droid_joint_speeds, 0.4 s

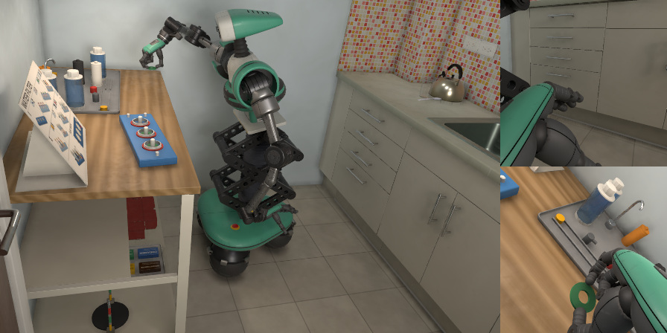R joints 124 66 -81 128 84 -79 47, 479 -155 981, 2 0 -100, 95 31 1, 20, tips 17 22 106, 17 70 107, 6 44 64, -10 41 58, -22 41 53. L joints -7 35 -39 60 59 -100 -125, -112 350 433, -77 32 -55, 60 63 -48, 96, tips 15 12 123, 21 -106 124, 4 -106 125, -13 -107 122, -28 -104 102. Torso joints 130. Base. Camera 640 1774 1532, -30 -83 -47, -95 28 12

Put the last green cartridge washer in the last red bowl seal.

[-0.01, -0.72, -0.06, -0.28, -0.02, 0.15, 0.03, 0.95, 0.000, 0.000, 0.000, 0.000, 0.000, 0.000, 0.000, 0.000, 0.000, 0.000, 0.000, 0.000, 0.000, 0.000, 0.000, 0.00, -0.01, 0.00, -0.01, 0.00, 0.00, -0.01, 0.00, 0.000, 0.000, 0.000, 0.000, 0.000, 0.000, 0.000, 0.000, 0.000, 0.000, 0.000, 0.000, 0.000, 0.000, 0.000, 0.002, 0.000, 0.000, 0.000]
